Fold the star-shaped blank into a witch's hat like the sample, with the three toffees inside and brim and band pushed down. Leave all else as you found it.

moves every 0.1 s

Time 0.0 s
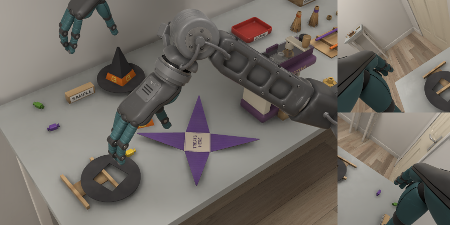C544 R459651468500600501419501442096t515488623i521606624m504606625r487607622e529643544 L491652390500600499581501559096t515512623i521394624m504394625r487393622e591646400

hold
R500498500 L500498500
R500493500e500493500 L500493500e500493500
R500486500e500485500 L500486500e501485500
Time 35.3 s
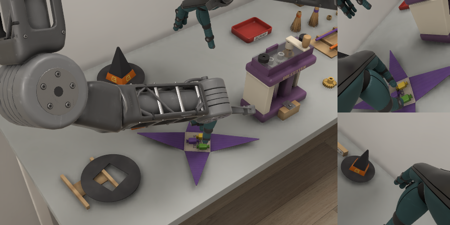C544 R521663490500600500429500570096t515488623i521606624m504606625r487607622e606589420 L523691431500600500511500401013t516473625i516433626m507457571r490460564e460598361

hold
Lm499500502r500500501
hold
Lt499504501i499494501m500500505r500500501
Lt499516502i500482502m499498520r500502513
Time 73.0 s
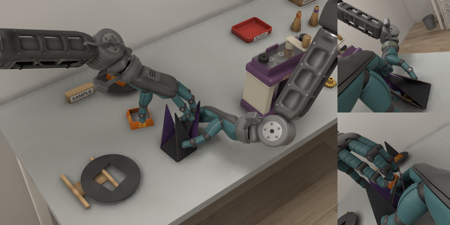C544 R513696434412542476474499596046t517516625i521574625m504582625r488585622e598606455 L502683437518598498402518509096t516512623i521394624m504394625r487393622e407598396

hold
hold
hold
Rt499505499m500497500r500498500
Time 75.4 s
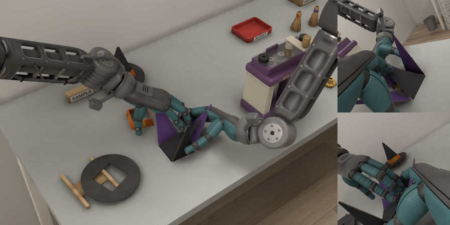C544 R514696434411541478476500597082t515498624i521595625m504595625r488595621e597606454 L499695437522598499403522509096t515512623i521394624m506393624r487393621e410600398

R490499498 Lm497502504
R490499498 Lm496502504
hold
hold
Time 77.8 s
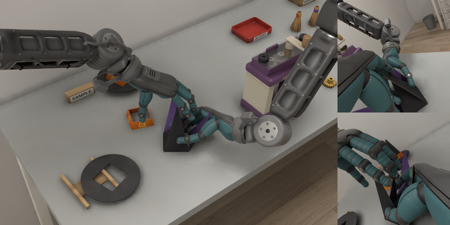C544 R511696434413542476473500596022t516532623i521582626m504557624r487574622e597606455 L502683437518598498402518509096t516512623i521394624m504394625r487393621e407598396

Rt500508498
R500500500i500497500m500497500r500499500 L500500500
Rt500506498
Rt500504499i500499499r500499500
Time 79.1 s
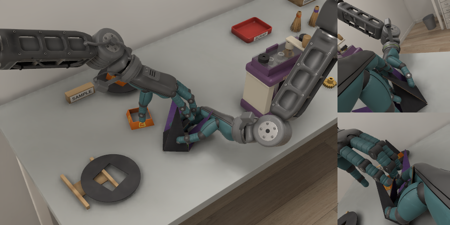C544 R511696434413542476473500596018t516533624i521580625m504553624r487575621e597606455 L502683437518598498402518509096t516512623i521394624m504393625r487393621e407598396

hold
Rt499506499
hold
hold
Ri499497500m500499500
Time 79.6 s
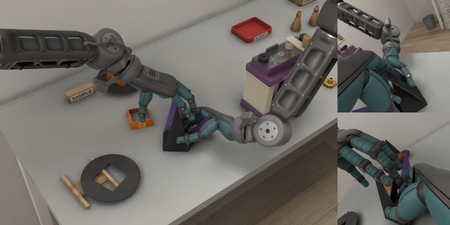C544 R511696434413542476473500596018t516534624i521580625m505553624r487576621e597606455 L502683437518598498402518509096t516512623i521394624m504394625r487393621e407598396

Rt500506498
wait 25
Lm500500499
hold
hold
hold
Lm500500501
hold
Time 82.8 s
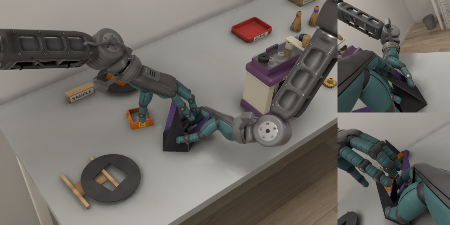C544 R511696434413542476473500596017t516534624i521580625m505552624r487576621e597606455 L502683437518598498402518509096t516512623i521394624m504394625r487393621e407598396

hold
hold
hold
Lm500499500
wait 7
Rt500507498i500497500
Rt500509498i500496500m500499500 Lm501500500
Rt500506499i500498500m500501501r501499500 L500499500
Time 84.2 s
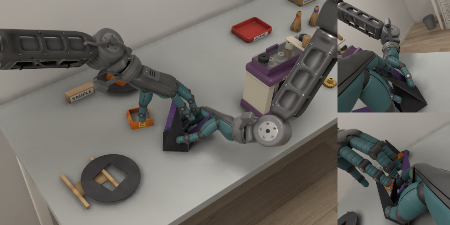C544 R511696434413542476473500596016t516534624i521579625m505552624r487576621e597606455 L502683437518598498402518509096t516512623i521394624m504393625r487393621e407598396

Rt499495501i500503500m499512503r500505501 L500496500
R500499500t499476501i500511500m499526503r500513500 L500493500
R500498500t499466500i500515500m500536501r500513501 L500488500m499500500
R500497500t499471500r500515499 L500485500m499500500
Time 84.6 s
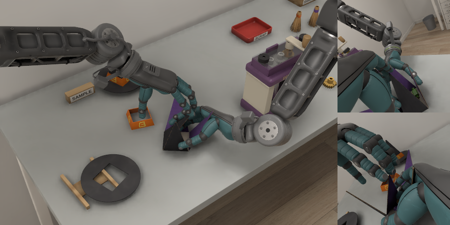C544 R511696434413542476473500596063t515509625i521592626m504582627r487588622e597606455 L502679437518598498402518509096t516512623i521394624m504393625r487393621e406598395

R500497500t500484499m500517498 L498484500
R500497500m500509499 L495486501
R500497500m500505499 L488490502
L481494502
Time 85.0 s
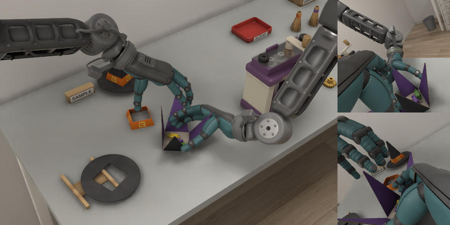C544 R511695434413542476473500596081t515499624i521595625m504595625r487596621e599605455 L498674437518598499402518509096t516512623i521394624m504393625r487393621e403595394

R501498500 L477496502
R501498500500501500500 L476497502
R502498501 L475497502
R501498500500501500500 L476497502
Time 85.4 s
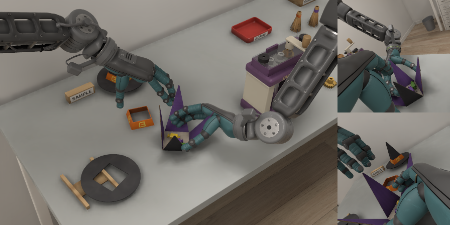C544 R512694434412542477474500597081t515499624i521595625m504595625r487596621e600605455 L488672438518598499402518509096t516512623i521394624m504393625r487393621e397590392

R502498500500501500500 L481498502
R502498500500501500500 L487499501
R503498501500501500500 L493499500
R505498500500502500500
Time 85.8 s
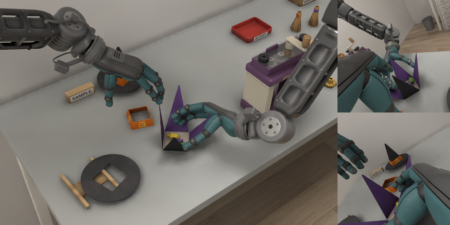C544 R513693434412542478476500597081t515499624i521595625m504595625r487596621e601604455 L483672438518598498402518509096t516512623i521394624m504393625r487393621e394586392

R510498500500504500500
R514498501500506500500
R517498502500506500500
R518498501500506500500
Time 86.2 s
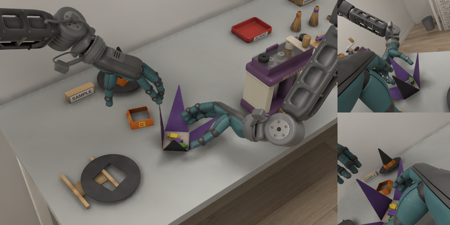C544 R519692435411542485484500599081t515499624i521595625m504595625r487596621e603603453 L483672438517598498402518509096t516512623i521394624m504393625r487393621e394586392

R520498502500507500500
R521498502500507500500
R523499502500506500500
R524499503500506500500
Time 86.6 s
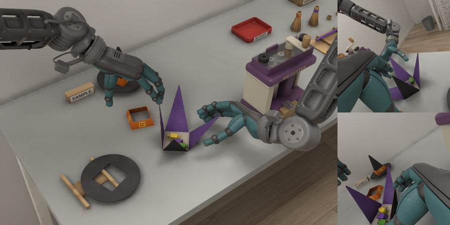C544 R527691436410542493492500600081t515499624i521595625m504595625r487596621e606601450 L483672438518598498402518509096t516512623i521394624m504393625r487393621e394586392

R525499503500506500500
R524499502500505500500
R519500502500504500500
R513500502500503500500
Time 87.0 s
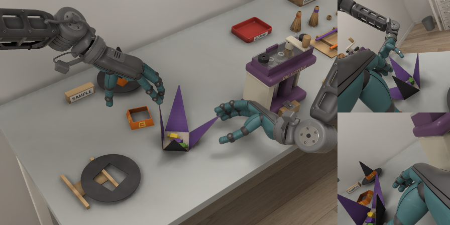C544 R537691437409543500500500600081t515499624i521595625m504595625r487596621e609599449 L483672438518598498402518509096t516512623i521394624m504393625r487393621e394586392

R506500501
R502500500
R500500500
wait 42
Rt500489498i499509499m500512499r501509500
Rt500480494i500524491m500522494r501521494
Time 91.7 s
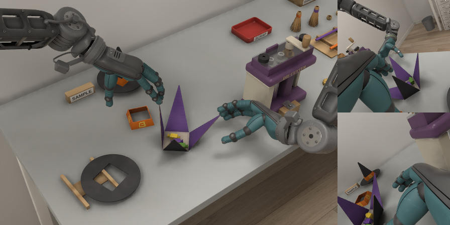C544 R538691437409543500501500600086t515496624i521597625m504598625r487598621e609598449 L483672438517598498402518509096t516512623i521394624m504393625r487393621e394586392

Rt500474489i500533482m500532483r500528487
Rt500476485r500520488
Rt499484487
Rr500508494
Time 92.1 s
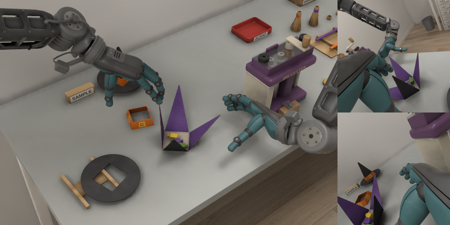C544 R538691437409543500501500600096t515466610i521629608m504629609r488625609e609598449 L483672438517598498402518509096t516512623i521394624m504393625r487393621e394586392

hold
Rt500499499
hold
R499501500 L499501500
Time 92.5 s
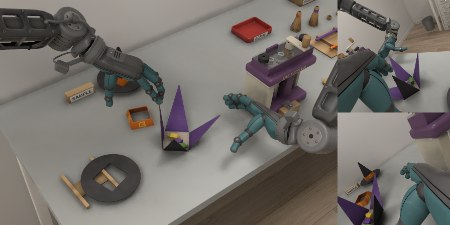C544 R538691437410543500501500600096t515464606i521630607m504630608r487631605e609598449 L483672438518598498402518509096t516512623i521394624m504393625r487393621e394586392

R495502501500501500500e494504501 L496501500500499500500
R489504501500502500500e490506500 L491500500
R483507501500502500500e487508496 L487501499500499500500
R479509501500502500500 L486504499500499500500
